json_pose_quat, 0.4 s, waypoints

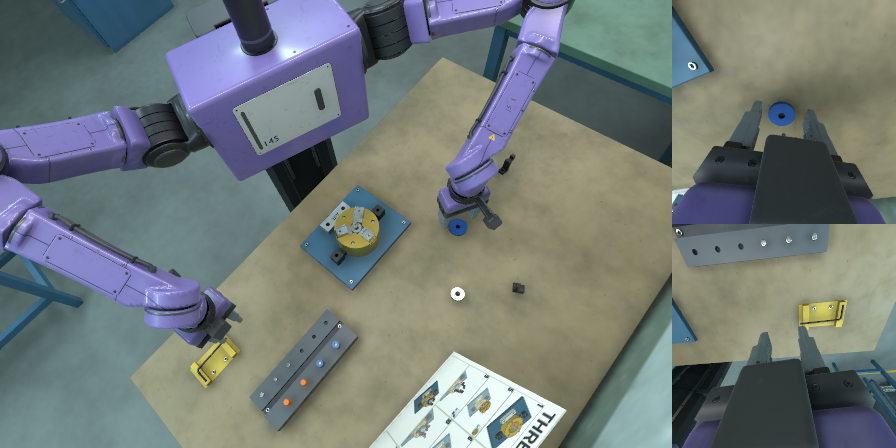R 400 -311 131, 0 0 -100, 45 -89 0, 40. L 386 247 33, 0 0 -100, 14 99 0, 60. Base. Camera 678 -68 898, -44 6 -90, 43 89 -15
{"right": {"position": [0.400, -0.311, 0.131], "rotation": [0.001, 0.972, 0.234, 0.000], "gripper": 0.040}, "left": {"position": [0.386, 0.247, 0.033], "rotation": [0.002, 0.071, 0.997, -0.001], "gripper": 0.060}, "base": [0.000, 0.000, 0.000]}

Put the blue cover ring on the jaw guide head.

{"left": {"position": [0.386, 0.246, 0.014], "rotation": [-0.003, 0.071, 0.997, 0.002]}}
